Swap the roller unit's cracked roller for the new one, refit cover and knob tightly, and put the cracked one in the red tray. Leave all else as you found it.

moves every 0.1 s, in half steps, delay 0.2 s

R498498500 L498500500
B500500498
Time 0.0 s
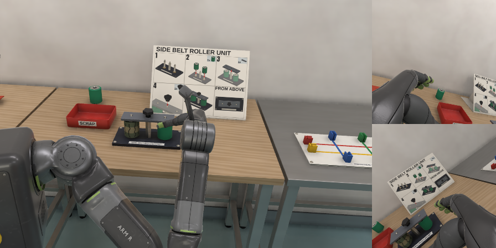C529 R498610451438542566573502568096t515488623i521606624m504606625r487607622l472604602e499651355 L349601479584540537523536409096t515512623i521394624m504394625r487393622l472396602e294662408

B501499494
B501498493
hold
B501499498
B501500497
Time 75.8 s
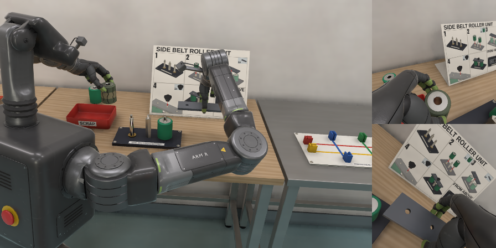C529 R523622503500600500505500600051t515514624i523580625m507580625r490543556l478542551e540608411 L428618525562579494491500400048t515485624i523422625m506422625r490457556l478458551e317584488

L424540548500478500500t504463489i498519496m500517495
L443530537500484500500t504466491i498517497m500516496
L468516520500490500500t503469492i499516497m500514496
L485504507t503471493i499515497m500513496
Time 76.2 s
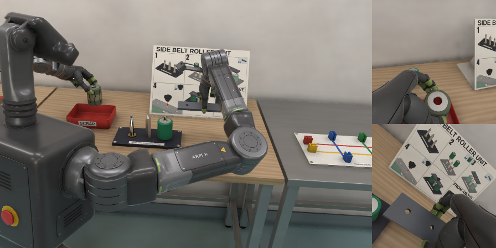C529 R523623503500600500505500600051t515514624i523580625m507580625r490543556l478542551e540608411 L413626535562578503505499400048t515485624i523422625m506422625r490457556l478458550e309591484

Lt503473494i499514498m500512497
Lt503474495i499513498
L501496497t502475495m500511497
hold
Lt502473494
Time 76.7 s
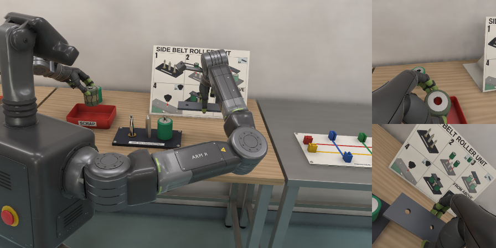C529 R523623503500600500505500600051t515514624i523580625m507580625r490543556l478542551e540608411 L411627536562578504508499400049t515486625i524421625m506422625r490457556l478458550e308592483

L501496497t503469492i498515497m500514496
L502494496t504465491i498517497m500516496
Lt504463490i498518497m500517495
Li499519496
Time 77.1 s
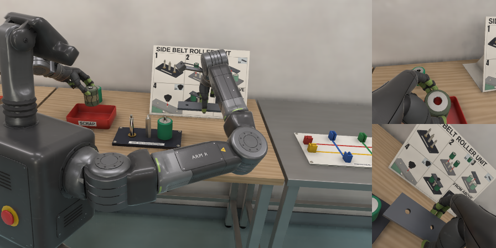C529 R523623503500600500505500600051t515514624i523580625m507580625r490543556l478542551e540608411 L411627536562578504507499400049t515485624i523422625m506422625r490457556l478458550e308592483

L499496498
Lt504465491i498518497m499516496
L499500498t503468492i498516497m499515496
L499514494t503469492i498515497m499514496
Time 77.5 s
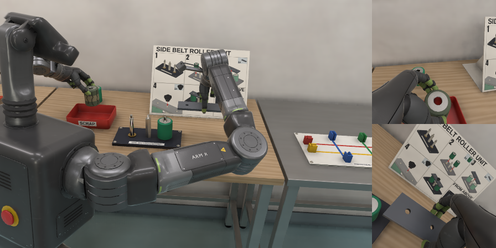C529 R523623503500600500505500600051t515514624i523580625m507580625r490543556l478542551e540608411 L412627536562578504507499400048t515485625i524422625m506422625r490457556l478458550e309592483

L499534491t503470493m500513497
L497556488499498503500t503471493i499514498
Rt500517498i500492500m499492499 L499568487
L499558487
